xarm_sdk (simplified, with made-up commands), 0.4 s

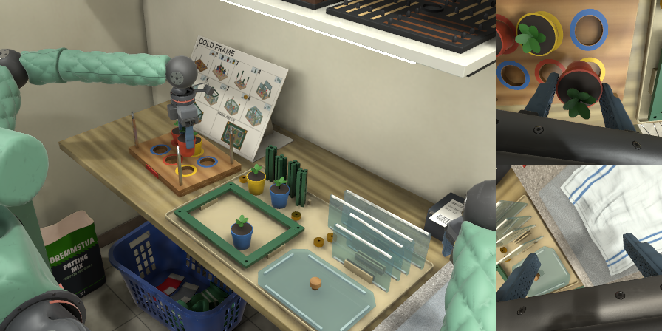R 679 -558 247, 31 14 -94, -27 -94 -23, 110. L 689 333 116, 0 0 -100, -29 -96 0, 54. Base. Camera -43 -835 920, 53 64 -55, 77 -64 0
right.set_servo_cartesian([678.6, -558.0, 247.2, -166.0, -14.8, -19.5])
right.set_gripper_position(850)
left.set_servo_cartesian([689.4, 333.0, 116.4, 179.8, 0.1, -17.2])
left.set_gripper_position(416)
base.move(0.0, 0.0, 0.0)

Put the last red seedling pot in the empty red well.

right.set_servo_cartesian([678.7, -557.2, 247.7, -166.0, -14.8, -19.5])
left.set_servo_cartesian([671.4, 388.3, 87.0, 179.8, 0.2, -14.4])
left.set_gripper_position(396)
